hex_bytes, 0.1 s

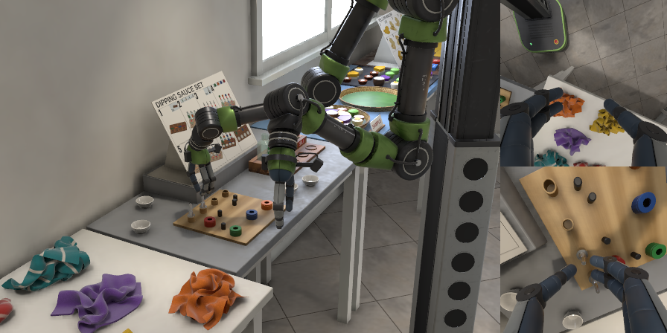R -163 877 1833, 6 100 -7, 66 -9 -74, 19, tips 0 -19 145, 12 17 146, -12 18 146. L 59 656 1247, 0 100 0, -17 0 -99, 59, tips 0 38 145, 12 -38 146, -12 -38 146. Base. Camera 968, -1 40 92, 100 1 0

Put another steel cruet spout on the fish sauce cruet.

80D7FC84A800800800D91800800800800800800800800800800800800800800800878800800800800800800800800800800800800
